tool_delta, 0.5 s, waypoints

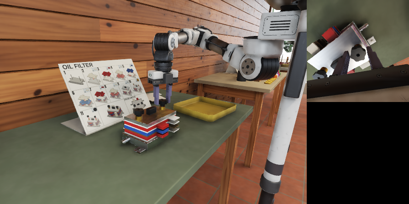R 40 216 741, 0 100 0, 87 0 49, 43. Base. Camera 346, 0 29 96, 100 -2 0

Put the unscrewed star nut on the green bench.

R500500500501500548482
